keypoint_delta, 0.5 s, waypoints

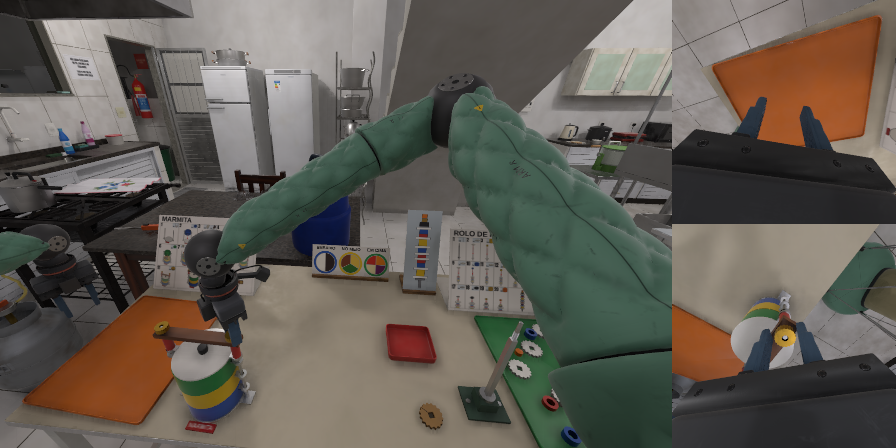R -225 468 387, 0 100 0, 65 0 -76, 35. L -704 530 525, 0 100 0, 59 0 81, 48. Base. Camera 711, 0 45 89, 100 -1 0

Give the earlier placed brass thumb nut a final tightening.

R499479501496500502504500497 L500500500 B500500500
